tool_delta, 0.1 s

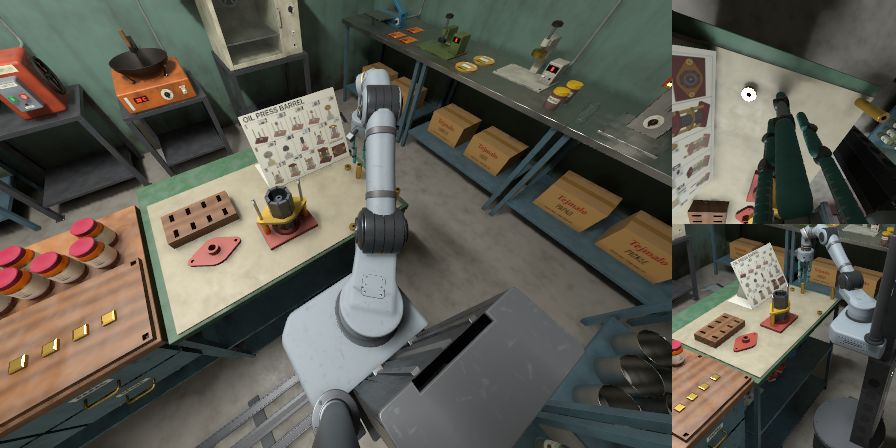R 107 639 753, 1 100 1, 100 -1 6, 42. Base. Camera 746, 0 83 55, 100 0 0

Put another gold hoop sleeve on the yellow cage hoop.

R495494518500500500500 B500500500
